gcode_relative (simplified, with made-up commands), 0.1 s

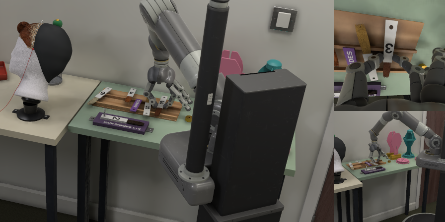R 612 -46 31, -5 -8 -100, -53 -84 9, 21, tips 0 -27 176, 30 115 165, 0 17 178, -30 115 165. Base. Camera -1078 771 1059, 78 -39 -49, -40 -91 9

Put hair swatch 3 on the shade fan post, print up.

G91 G1 X0.0 Y0.1 Z0.4 A0.0 B0.0 C0.0 S5.9
M100 (index) 0.0 -2.3 1.2
M100 (ring) 0.0 -2.3 1.2
